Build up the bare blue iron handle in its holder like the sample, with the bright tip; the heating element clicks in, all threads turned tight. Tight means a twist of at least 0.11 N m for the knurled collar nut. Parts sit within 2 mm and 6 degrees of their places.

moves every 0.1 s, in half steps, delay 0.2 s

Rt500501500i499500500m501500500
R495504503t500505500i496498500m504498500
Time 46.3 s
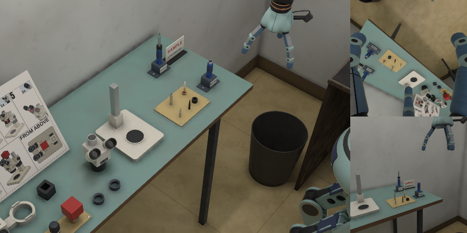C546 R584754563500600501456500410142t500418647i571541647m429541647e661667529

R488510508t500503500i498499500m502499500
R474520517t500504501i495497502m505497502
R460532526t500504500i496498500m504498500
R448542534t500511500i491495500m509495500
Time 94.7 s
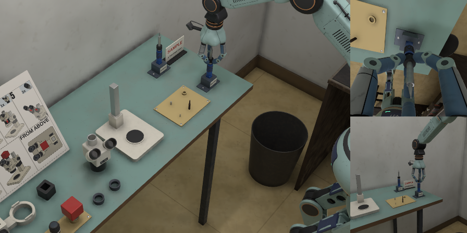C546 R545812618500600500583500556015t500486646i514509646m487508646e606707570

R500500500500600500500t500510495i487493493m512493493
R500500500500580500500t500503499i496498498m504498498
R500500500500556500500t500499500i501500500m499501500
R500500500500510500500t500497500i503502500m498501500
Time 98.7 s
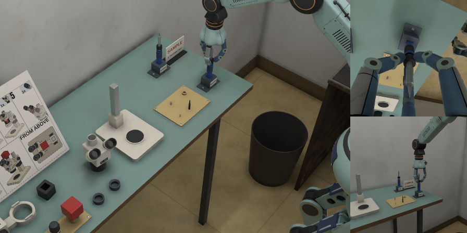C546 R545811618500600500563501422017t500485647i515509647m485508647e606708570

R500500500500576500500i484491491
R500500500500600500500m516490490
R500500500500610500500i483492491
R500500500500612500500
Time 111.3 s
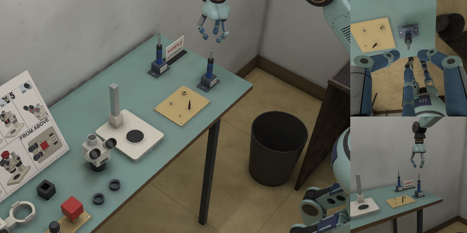C546 R545783618499600501598500519035t500474646i522513646m478513647e612698566

hold
hold
hold
hold
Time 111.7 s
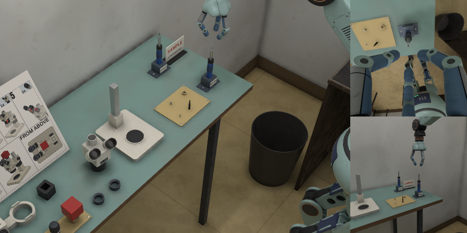C546 R545781618500600501598500519035t500474646i522513646m478513647e613697566

hold
hold
hold
hold
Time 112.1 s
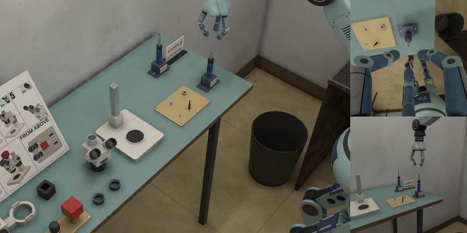C546 R545781618500600501598500519035t500474646i522513646m478513647e612697566

hold
hold
hold
hold
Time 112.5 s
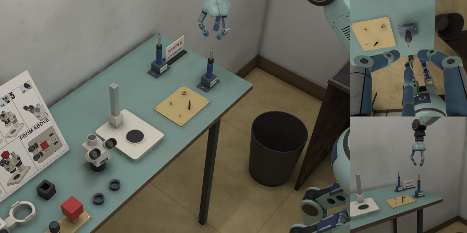C546 R545781618500600501598500519035t500474646i522513646m478513647e612697566

done
